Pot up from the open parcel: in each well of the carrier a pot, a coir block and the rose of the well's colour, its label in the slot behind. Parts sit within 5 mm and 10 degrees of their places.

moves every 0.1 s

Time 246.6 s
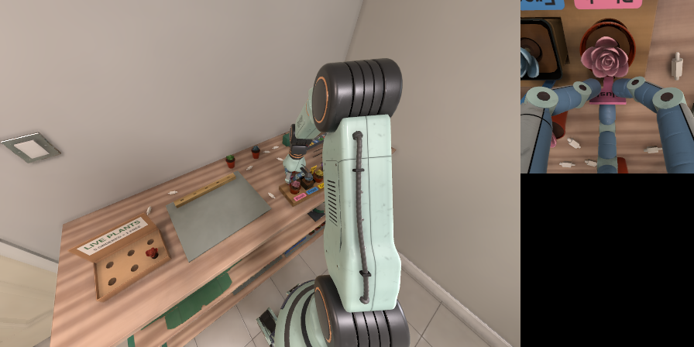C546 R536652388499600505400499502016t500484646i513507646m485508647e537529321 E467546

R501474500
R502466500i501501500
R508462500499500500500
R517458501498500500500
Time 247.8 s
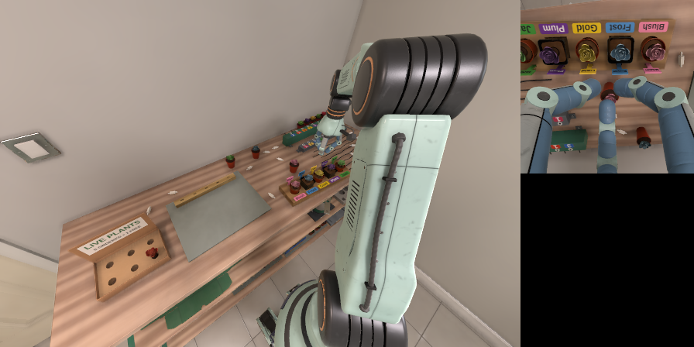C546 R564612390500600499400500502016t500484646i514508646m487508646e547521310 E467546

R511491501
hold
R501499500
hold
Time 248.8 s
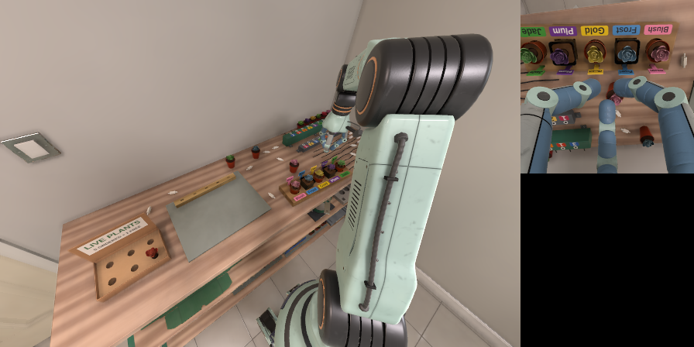C546 R568609391500600499400500502016t500484646i514508646m487508646e548521310 E467546

done
